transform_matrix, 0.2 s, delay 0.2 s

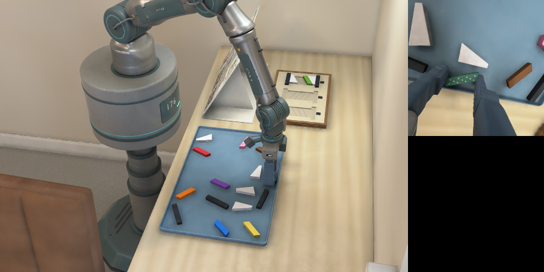R 576 -115 802, -3 11 -99, -19 97 12, 54. Base. Camera 958 -1368 1992, -35 70 -63, 91 41 -5
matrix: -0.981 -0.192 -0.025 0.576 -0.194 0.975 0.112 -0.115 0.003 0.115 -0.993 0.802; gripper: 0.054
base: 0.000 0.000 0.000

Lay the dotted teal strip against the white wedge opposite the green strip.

matrix: -0.981 -0.192 -0.024 0.575 -0.193 0.975 0.112 -0.115 0.002 0.114 -0.993 0.821; gripper: 0.053
